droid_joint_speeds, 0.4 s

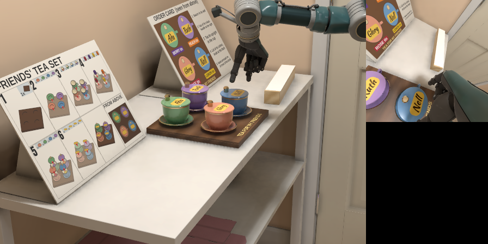R joints 15 22 -28 96 2 -106 126, 481 -205 909, 19 21 -96, -15 -96 -24, 63, tips 14 -6 125, 15 100 125, 6 44 74, -10 40 66, -22 39 59. Torso joints 894. Base. Camera -64 1401 1433, 39 -85 -36, -91 -41 -2

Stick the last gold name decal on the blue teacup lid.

[0.21, -0.13, -0.19, -0.35, -0.15, -0.14, -0.06, 0.33, 0.000, 0.000, 0.000, 0.000, 0.000, 0.000, 0.000, 0.000, 0.000, 0.000, 0.000, 0.000, 0.000, 0.000, 0.000, 0.000, 0.000, 0.000, 0.000]
